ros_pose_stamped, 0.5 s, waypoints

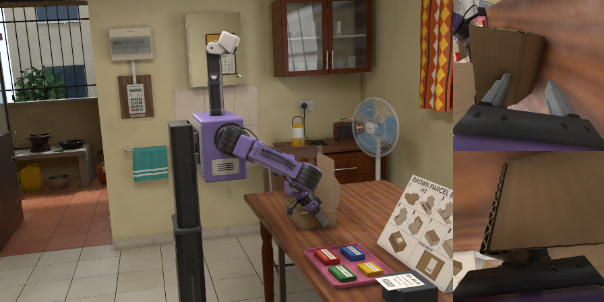R 475 -74 783, 56 -9 -82, 4 100 -8, 17. L 463 227 831, -2 -79 -62, 2 62 -79, 68. Base. Camera -240 -1903 1476, 16 97 -18, 98 -17 -6
right_pose: {position: {x: 0.4749, y: -0.0742, z: 0.7827}, orientation: {x: 0.007, y: 0.954, z: -0.044, w: 0.296}}
right_gripper: {position: 0.0166}
left_pose: {position: {x: 0.4633, y: 0.2274, z: 0.8312}, orientation: {x: -0.011, y: -0.899, z: 0.438, w: 0.003}}
left_gripper: {position: 0.0676}
base: {forward: 0.0000, left: 0.0000, turn_left: 0.000}

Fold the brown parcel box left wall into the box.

right_pose: {position: {x: 0.4749, y: -0.0752, z: 0.7731}, orientation: {x: 0.006, y: 0.949, z: -0.049, w: 0.310}}
right_gripper: {position: 0.0153}
left_pose: {position: {x: 0.4644, y: 0.2152, z: 0.8359}, orientation: {x: -0.011, y: -0.898, z: 0.439, w: 0.004}}
left_gripper: {position: 0.0706}
